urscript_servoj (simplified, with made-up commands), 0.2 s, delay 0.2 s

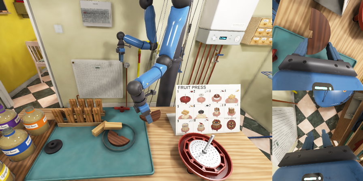R joints 14 -22 133 0 -111 -14, 285 -267 199, 0 0 -100, 0 100 0, 30. L joints 30 12 77 -15 -106 -37, 366 445 96, -38 7 -92, 9 100 3, 63. Torso joints 829. Base. Camera 674 908 617, -37 -76 -53, -91 41 5
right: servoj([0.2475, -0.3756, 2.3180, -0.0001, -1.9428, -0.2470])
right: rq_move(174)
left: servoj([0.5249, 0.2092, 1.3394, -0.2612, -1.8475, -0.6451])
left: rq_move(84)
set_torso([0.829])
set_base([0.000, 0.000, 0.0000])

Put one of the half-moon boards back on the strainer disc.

left: servoj([0.7450, 0.3200, 1.2566, -0.3196, -1.7420, -1.0528])
left: rq_move(111)
